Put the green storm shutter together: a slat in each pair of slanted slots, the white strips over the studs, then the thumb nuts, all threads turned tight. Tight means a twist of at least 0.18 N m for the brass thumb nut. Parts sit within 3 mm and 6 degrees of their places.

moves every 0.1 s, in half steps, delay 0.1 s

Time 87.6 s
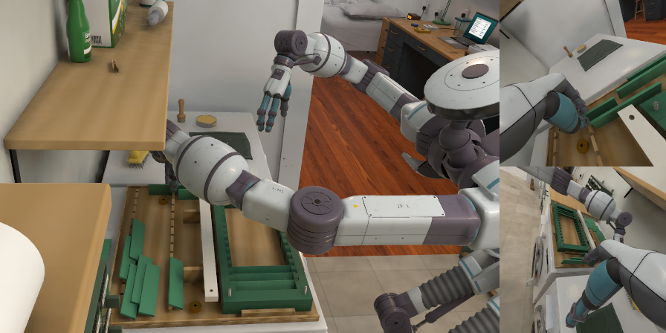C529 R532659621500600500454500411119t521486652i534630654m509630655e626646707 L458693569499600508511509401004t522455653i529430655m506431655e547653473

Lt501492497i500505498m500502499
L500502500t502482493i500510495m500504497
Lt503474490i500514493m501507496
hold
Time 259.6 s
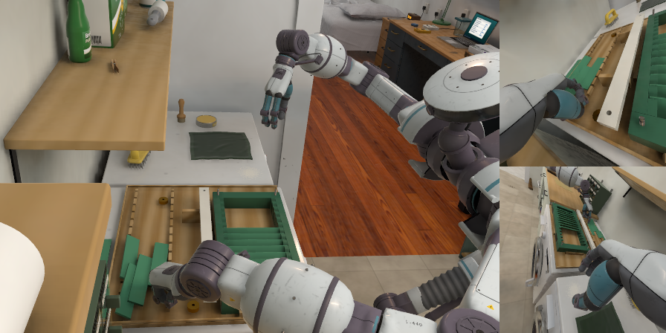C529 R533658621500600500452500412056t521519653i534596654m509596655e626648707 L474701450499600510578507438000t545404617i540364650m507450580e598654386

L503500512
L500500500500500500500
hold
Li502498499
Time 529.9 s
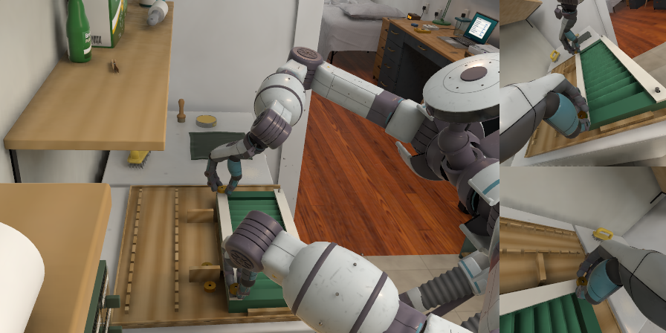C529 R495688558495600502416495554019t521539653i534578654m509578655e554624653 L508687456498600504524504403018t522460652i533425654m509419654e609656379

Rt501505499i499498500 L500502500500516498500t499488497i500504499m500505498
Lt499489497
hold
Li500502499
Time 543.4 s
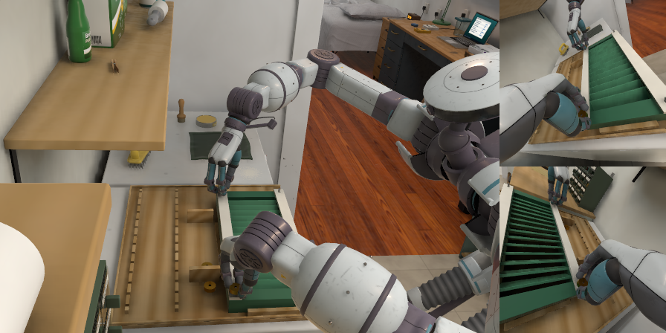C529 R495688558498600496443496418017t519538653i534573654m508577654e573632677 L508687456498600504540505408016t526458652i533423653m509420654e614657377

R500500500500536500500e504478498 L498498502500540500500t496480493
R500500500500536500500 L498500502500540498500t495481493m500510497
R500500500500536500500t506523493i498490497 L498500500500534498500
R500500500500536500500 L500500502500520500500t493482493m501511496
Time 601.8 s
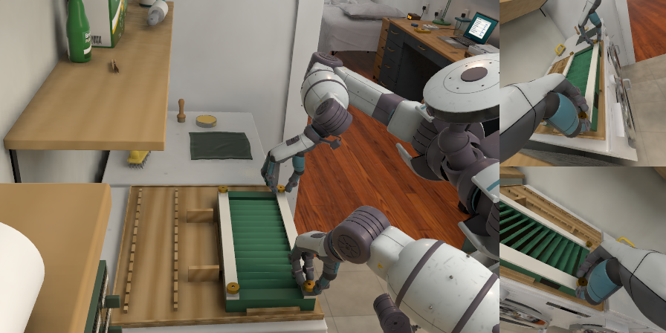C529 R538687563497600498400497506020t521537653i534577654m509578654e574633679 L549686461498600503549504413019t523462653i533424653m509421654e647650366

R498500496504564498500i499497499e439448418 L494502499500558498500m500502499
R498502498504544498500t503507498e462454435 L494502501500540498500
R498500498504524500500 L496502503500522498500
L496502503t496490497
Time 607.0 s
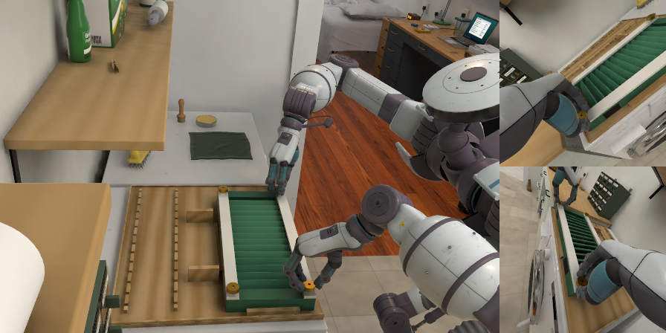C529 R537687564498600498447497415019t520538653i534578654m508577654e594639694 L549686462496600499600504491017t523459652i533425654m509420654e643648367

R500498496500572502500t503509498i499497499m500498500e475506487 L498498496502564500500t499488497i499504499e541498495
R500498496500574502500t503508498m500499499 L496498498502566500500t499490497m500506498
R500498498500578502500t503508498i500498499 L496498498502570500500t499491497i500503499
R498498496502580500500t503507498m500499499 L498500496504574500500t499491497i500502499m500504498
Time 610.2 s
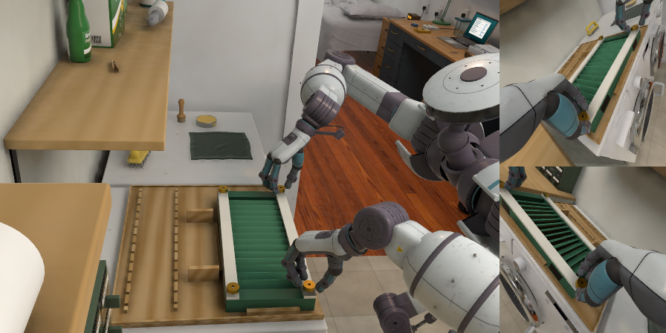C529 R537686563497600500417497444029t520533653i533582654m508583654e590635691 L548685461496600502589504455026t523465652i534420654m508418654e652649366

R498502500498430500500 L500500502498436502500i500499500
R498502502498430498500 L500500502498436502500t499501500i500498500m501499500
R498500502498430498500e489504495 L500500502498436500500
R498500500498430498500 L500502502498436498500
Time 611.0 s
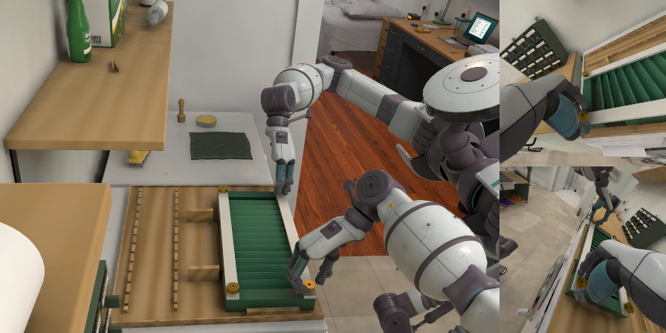C529 R537687564499600496511497401030t521533654i533583654m508583654e586640689 L548686462496600500587504549029t522467653i534417654m509416654e625645372

R502502498500476498500m501500500 L502502500496478498500
hold
hold
hold
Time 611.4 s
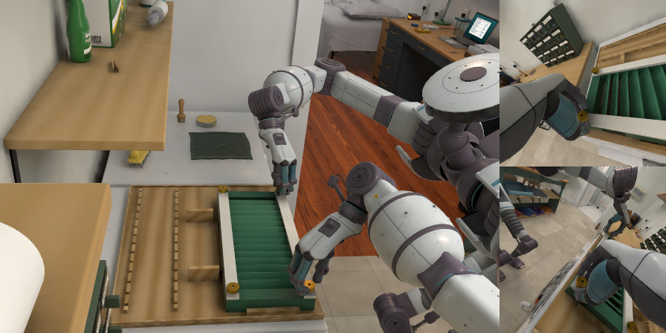C529 R537687564500600496532496405030t521533654i533583654m509583654e581641686 L548686462496600498576504565030t522467653i534417654m509416654e616644376

Rt500503500i500499500m500498500 L500502502t500499500
R498500502500502498500t500506500i500496500m500495500 Lt500496500i500504500
L500502500500502500500
R500500500500504500500i500496500 L500500500500506500500
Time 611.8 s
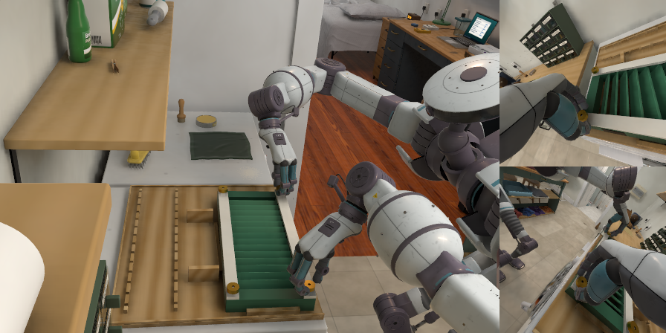C529 R537687564501600496531496405026t521535654i533582654m509581654e581641686 L548686462497600497576504564029t522466653i534418654m509416654e616644376

R502500500500516500500t500503499i500499500m500499500e515490510 L500500500500516500500t500501500i500499500
R502500500500534500500t501508498i500498499m499498499 L500498500500530500500t500496499i499501500m500503499
R502498498500556500500t501511497i500497499m499496498 L502498498500548500500t501487497i499506499m499508498
R504498498500572500500t502509498 L502500496500564500500t502479493i499510497m499511496
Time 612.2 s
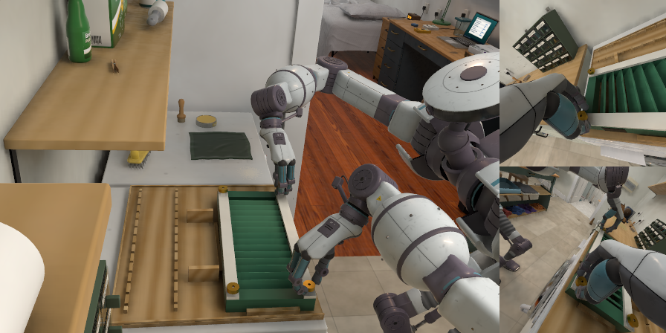C529 R537687564501600496518496402021t521538653i534580655m509579655e584640688 L548686462497600497584504554024t522463653i534420654m509417654e621644374

R504496498500574502500t502509498i499495499 L502498496502568500500t502480494i499509497m499511496
R502496496500570502500e536488520 L500498496502564500500t500481494i499507498
R502498496500570502500i499496499 L499498494502562500500t499484495i499505499
R500498498500570502500m500498500 L499498494504562500500m500509497
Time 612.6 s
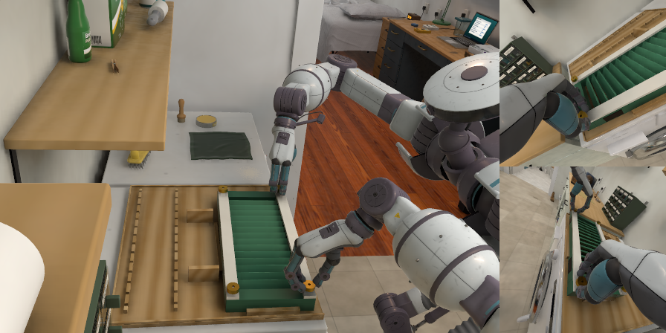C529 R537687564500600497466497406019t520538653i534579654m508577653e593638693 L548686462497600498599503510016t524459652i533426653m508419654e638647368

R500498498500570502500t503508498i500498499m500499500 L498498496504562500500t498486496i499503499m500508498
R500498496500572502500t503507498e475512487 L497498496504564500500t498488496i499502499m500507498
R500498496500574502500t503506498 L497500496502568500500t497489497m500506498e527500495
R500498496502578502500i499498500m501500500 L497500496502570500500t497490497i500501500
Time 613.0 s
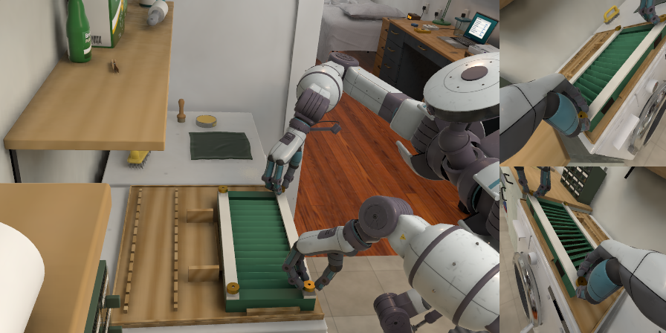C529 R537687564498600498423497436020t520538653i534579654m508577654e593638693 L549686462497600501593503463016t524459652i533426653m508420654e650649366

R500498496502580500500t503508498i499497500m500499500 L497500496504572500500t497491497m500505498
R499498494502582500500t503510498i499496499m500498499 L495500495504574500500
R498500496502584500500e408456414 L494500497502574498500t497491498i500501500m501504499
R498500496504584500500e407448404 L494502499500574498500
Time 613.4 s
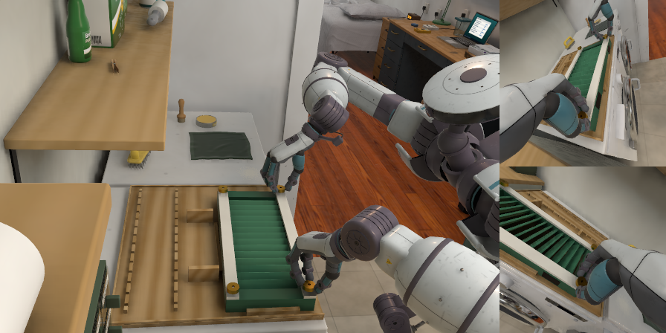C529 R538687564497600499400497491020t521538653i533579654m509577654e579635683 L549686461497600503561504421017t523460652i533425654m508420654e650649366

R498500496504580500500t503509498e415452401 L494502499502572498500t497491498i500500499
R497500496504564500500e440446416 L494502499502558498500m500503499
R497500496504544500500e461454437 L494502501500540498500t497493498i500499500
R496500498504524500500 L496502503500522500500
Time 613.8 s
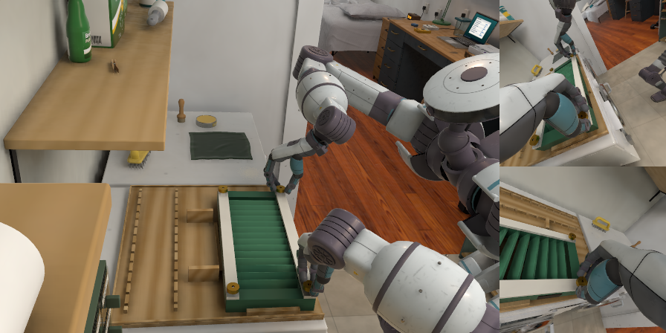C529 R538687563497600501411497545019t520539653i533579654m509578654e563625665 L549686461499600504515504401018t523461653i533425653m509420654e639650368

L496502503t497492497
Li499502500
Lt497491497m500502499
R498502500500500500500 L498500500t497489497m500503499
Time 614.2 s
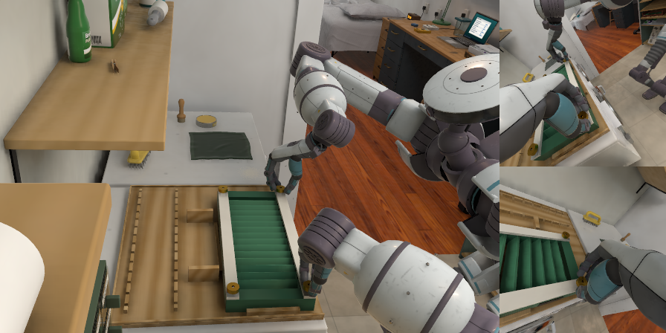C529 R538687563497600502416496555019t520539653i533579654m509578654e560622661 L549686461499600504506504400019t523462653i533424654m509420654e636650368

Li500502499
Lt497490497
hold
Rt504507498 Lt498492498
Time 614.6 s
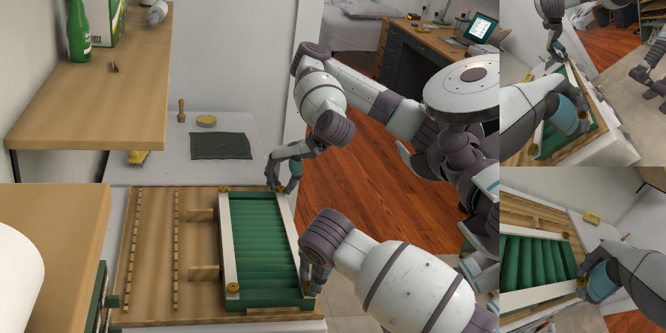C529 R538687563497600502416496555019t520539653i533579654m509578654e560622661 L549686461500600504506504400018t522461652i533424654m510419654e636650368

R498500500t502503500i500499500m500499500 L498502504t499497499i500501500m500501499
R498500500500498498500t500499500i500501500m500501500 L498502504500498500500t500501500i500499500m500499500
R498498500500486498500 L498500504500488498500
R498498500500470500500t500499500i500501500m500501500 L498498504500472498500i500498500m500499500
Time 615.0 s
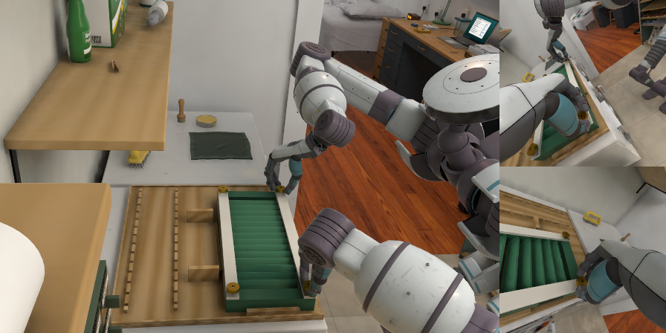C529 R538687563497600502416496554021t520538653i534580654m509578654e561622661 L549686461499600504506504400020t522462653i533424654m510419654e636650368

R500496502500448500500i500501500m500501500e545514558 L500496504500452500500t499500500m500498500
R500496504500428500500t500498500i500503500m500503500 L502496504500436502500t500501500i500498500m500498500
R500496504498418500500i500502500e585538595 L502496504500428502500i500498500m500499500
R500500504498414500500t500498499i500501500 L502498504500424502500
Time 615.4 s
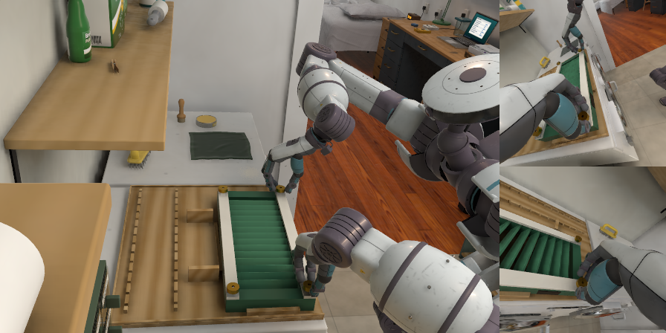C529 R537686563497600502402497520025t520536653i534582654m509580654e569626672 L548686461499600504539504408024t521464653i533422654m510417654e644650367

R498498504496416502500t500498500i500499500e593544582 L500498504500426502500t500499499
R498498504496420502500t501498500i500499500m500501500 L498498502500428502500t500499499
R496498502496420500500i500500501 L498500502500428502500e504490498
R496500502496424500500i500501500 L500500500500432502500
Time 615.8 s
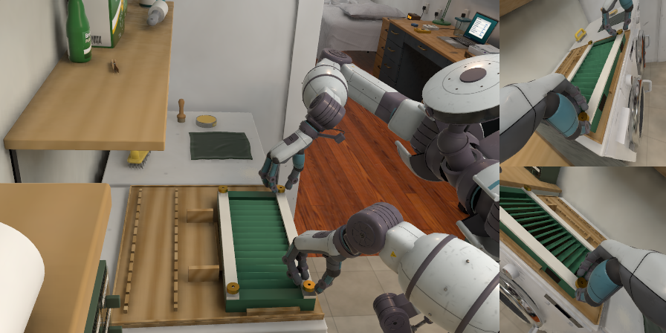C529 R537686564497600500409497459028t520533653i534582654m509582654e587634689 L548685462497600502582504442026t522465652i533421654m510417654e651649366

R496500502496428500500i500501500 L500498502500436502500
R498502502498430498500 L500502502498436500500
R498502500498430498500 L498502502498436500500t500501501i500498501
R498502500498430498500e489504493 L498502502498436500500t500502501i500497500e428484515
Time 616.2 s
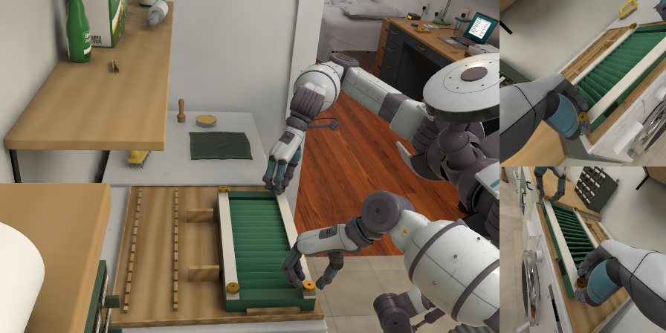C529 R537686564497600498444497417030t521533653i534583654m509583654e594638694 L548685462496600501599504489025t522465652i533421654m510417654e646648366

R498502500498430498500 L500500502498436500500i500497501
R498500502498426498500 L500500502496434500500i500498500
R500502502498422498500 L500502504496432500500
R498504500500434498500 L498504504496442500500t500501500
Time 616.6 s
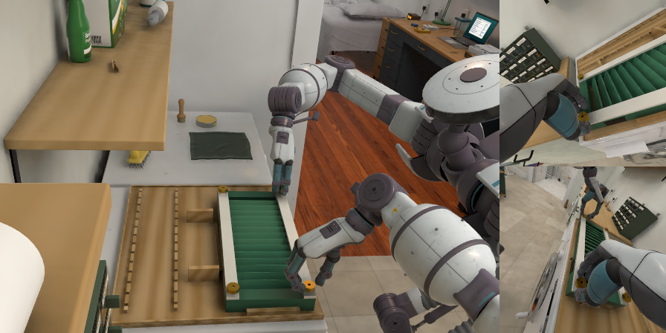C529 R537686564499600497494497400030t521533653i534583654m509583654e589640691 L548685462496600500593504536028t522466653i533417655m510417654e630645370

R498504500500454496500e461498473 L500504502496458498500
R500502498500474496500 L502504500498476498500
Lm499500500
hold
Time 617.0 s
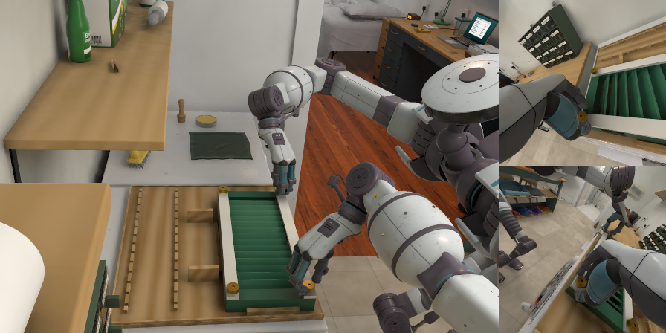C529 R536687564501600496530496405030t521533653i534583654m509583654e581641686 L548686462496600498576504564029t521467653i533417654m510417654e616644376

Lm499500500
Rt501502500i500499500 Lm500499500
R502500500500500502500t501505500i500496500m500496500 L500498500t500496500i500504500
R502500500500502502500 L500498500498502500500
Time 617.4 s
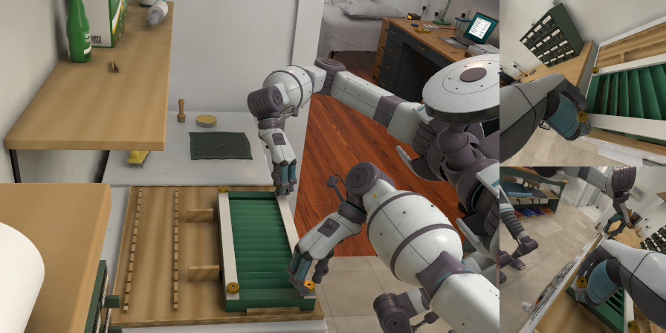C529 R537687564502600496531496405029t521533653i534583654m509583654e581641685 L548686462497600497576504565030t521467653i533417654m509416654e616644376

Rt500504500i500496500m500496500 Li500504500
R500500500500504500500i500499500m501500500 L500500500500504500500t500500501i500500501
R500498500500516500500t500508498i500497499m500498499 L500498500500514500500t500496499i500501499m500503499
R502498500500530500500t501510497i499496498m500497498 L500498498500528500500t500501500i500501500m500501500e540496485
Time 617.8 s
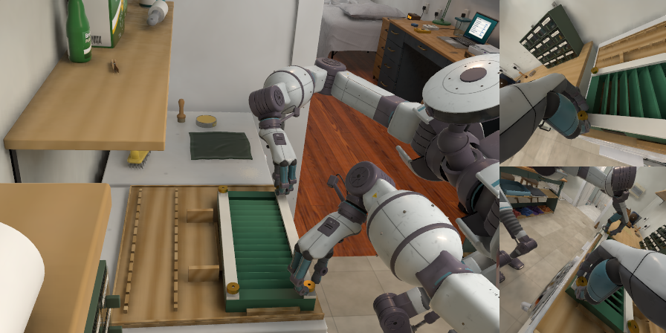C529 R537687564501600496529496404022t522537653i534579655m509579654e582641686 L548686463497600497577505563025t522463653i533421655m509415654e616644376

R502498498500552500500t501509498i499496499m500497499 L502498498500548498500t500498500i500502500m500504501
R502496498500572502500i499495499m500496499 L504498497502564498500t500502501m500503501
R502496498498576502500t501509498 L505500495502568500500t500502500m500504500
R502496496498572502500t502510497i499494499e538490521 L502500496502566502500t500495498i500503499m500503498
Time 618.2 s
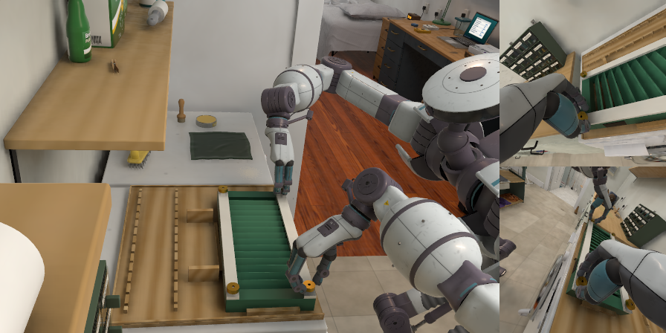C529 R537687564500600497492497400019t521539653i534579654m509578654e589640691 L548686462498600497594503534022t522463653i533422655m509418655e629645371

R500498498498570502500t502511497 L500500498502564500500t501487496i499506498m500505497
R500496498500570502500t502510497i499497499 L500500498504564500500t501484496i499507498m500506497
R500498498500570500500t502509498m500499500 L498500496504564500500e562500489
R500498498500572500500t502507498i500497499e475504487 L498500496504564500500
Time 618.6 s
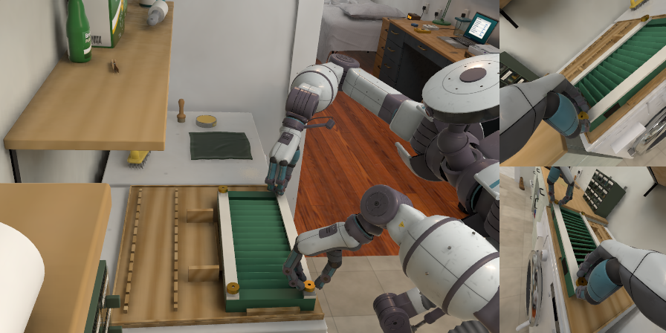C529 R537687564498600497442496418019t521538653i533578655m509578654e595639694 L548686462497600499599503486018t522461652i533425654m509420653e645648367

R500498498500574502500i500498499 L496500498502566498500t500487497
R500500498500578502500 L496502498502570498500t499489497i499504499
R498498498502580500500 L496500498504574498500t499490497i500503499m500504499
R497498496502582498500e410464427 L496502498504574498500t499490497i500502499m500502499
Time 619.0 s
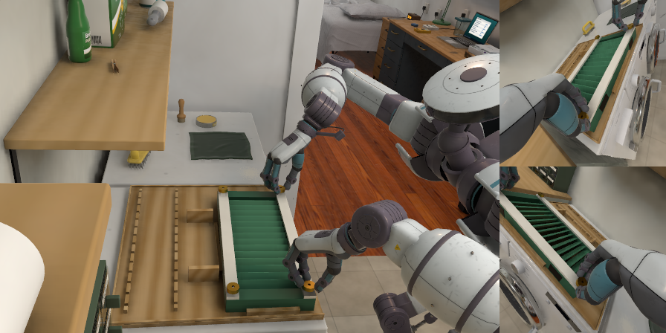C529 R537687564496600497408496461020t521538653i534578654m509578654e587638690 L549686462497600501580502441018t523461653i533426654m509421653e651648366

R498500496502584498500t502509498i499496499m500497499 L496502498502574498500t499492498m500502500
R500500498504584500500t503510498e405460406 L496502500502574498500i500501500
R500500498504578500500e418448399 L496502500502572498500
R500500496504562498500e441442418 L496502500502558498500t498492498
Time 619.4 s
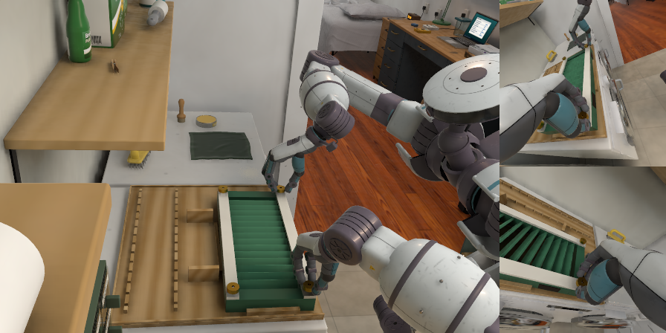C529 R538687563496600499403496522019t521538653i533578654m509578654e569631674 L549686461499600503537503407018t523462653i534425654m509420654e644650367

R498500498504544498500e464446435 L496504502500542498500m500501499
R498500500504524498500t503508498 L498502502500522500500t498494498
L498502502t497494498i499501499
Ri500497499 Lm500501500
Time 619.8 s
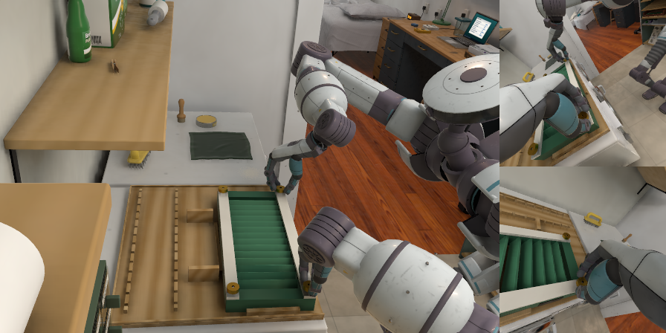C529 R538687563496600501416496554019t521538653i533578654m509578654e561622662 L549686461500600504506504400019t523462653i534425654m509420654e636651369

Rt503507498 Lt498493498
L498500500t498489497i500503499m500503499
hold
hold
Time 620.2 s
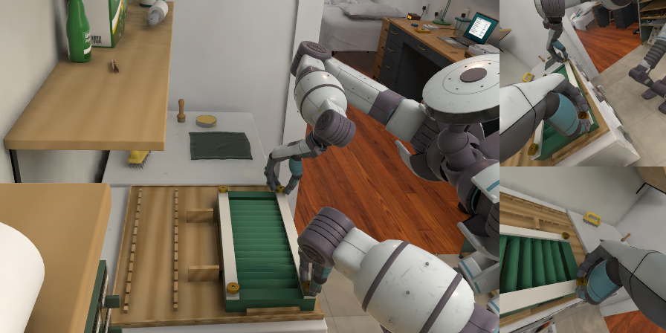C529 R538687563496600502416496554019t521538653i534578654m509578654e561622661 L549686461500600504506504400018t522461652i534425654m509420654e636651369

Lt498491498
Rt502506499i499498500m500498499 Lt498492498
Rt501503500i500499500m500499500 L498502502t499497499i500501500m500501500
Rt500499500i500500499m500501500 L498502504500498498500t500501500i500499500m500499500
R500500500502486498500i500501500 L498502504500488498500
R500498500502470500500i500501500m500501500 L498500504500474500500i500499500m500499500
